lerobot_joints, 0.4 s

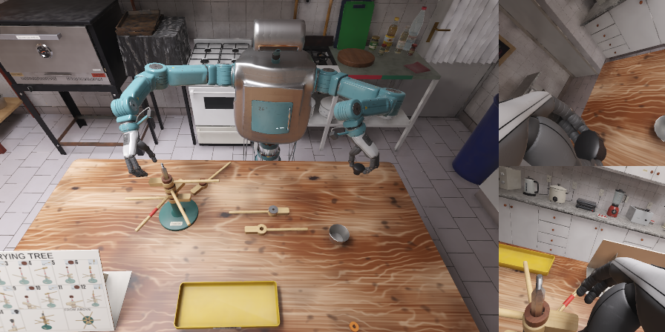R joints 121 65 -109 71 -67 53 -162, 608 -428 289, 6 44 -90, 99 -16 -1, 56, tips 15 11 124, 21 82 125, 4 82 125. L joints 107 50 -82 103 62 -115 102, 529 335 292, 0 0 -100, -50 -87 0, 33, tips 16 -22 124, 21 -70 125, 4 -68 125. Torso joints 291. Base. Camera 1215 3 979, -68 -7 -73, -11 99 0
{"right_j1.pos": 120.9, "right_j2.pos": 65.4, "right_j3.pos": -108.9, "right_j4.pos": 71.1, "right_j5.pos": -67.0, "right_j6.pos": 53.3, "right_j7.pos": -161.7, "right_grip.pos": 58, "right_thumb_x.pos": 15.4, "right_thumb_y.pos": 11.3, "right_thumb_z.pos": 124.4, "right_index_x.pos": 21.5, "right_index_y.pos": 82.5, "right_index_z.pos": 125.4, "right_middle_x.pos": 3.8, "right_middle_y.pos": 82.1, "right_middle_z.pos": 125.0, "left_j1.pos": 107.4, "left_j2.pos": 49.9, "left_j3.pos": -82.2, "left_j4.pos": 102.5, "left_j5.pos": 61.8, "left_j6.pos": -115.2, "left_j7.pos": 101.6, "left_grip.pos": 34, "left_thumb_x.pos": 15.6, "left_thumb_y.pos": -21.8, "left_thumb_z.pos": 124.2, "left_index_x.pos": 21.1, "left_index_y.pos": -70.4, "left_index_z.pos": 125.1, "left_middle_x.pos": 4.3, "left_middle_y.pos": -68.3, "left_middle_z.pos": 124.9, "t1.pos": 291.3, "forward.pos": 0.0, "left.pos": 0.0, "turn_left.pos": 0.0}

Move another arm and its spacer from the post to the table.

{"right_j1.pos": 118.1, "right_j2.pos": 64.5, "right_j3.pos": -107.7, "right_j4.pos": 68.1, "right_j5.pos": -63.9, "right_j6.pos": 53.0, "right_j7.pos": -167.8, "right_grip.pos": 59, "right_thumb_x.pos": 15.5, "right_thumb_y.pos": 10.8, "right_thumb_z.pos": 124.4, "right_index_x.pos": 21.5, "right_index_y.pos": 82.6, "right_index_z.pos": 125.4, "right_middle_x.pos": 3.8, "right_middle_y.pos": 81.7, "right_middle_z.pos": 125.0, "left_j1.pos": 107.4, "left_j2.pos": 49.9, "left_j3.pos": -82.2, "left_j4.pos": 102.5, "left_j5.pos": 61.9, "left_j6.pos": -115.2, "left_j7.pos": 101.6, "left_grip.pos": 18, "left_thumb_x.pos": 17.9, "left_thumb_y.pos": -41.7, "left_thumb_z.pos": 119.2, "left_index_x.pos": 20.3, "left_index_y.pos": -55.4, "left_index_z.pos": 121.1, "left_middle_x.pos": 4.4, "left_middle_y.pos": -64.0, "left_middle_z.pos": 123.6, "t1.pos": 291.4, "forward.pos": 0.0, "left.pos": 0.1, "turn_left.pos": 0.0}
